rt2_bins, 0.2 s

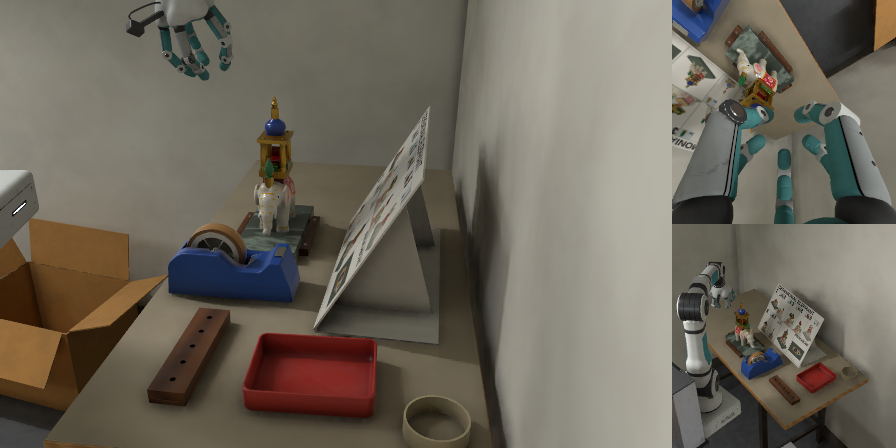R 458 339 349, 30 25 -92, 19 93 31, 50, tips 0 -33 147, 31 -10 146, 19 26 146, -19 27 147, -31 -10 146. Camera 623 -812 547, 6 91 -41, 100 -6 1

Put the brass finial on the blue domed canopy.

1 128 128 128 128 128 128 174 128 128 128 128 128 128 128 128 128 128 128 128 128 128 128
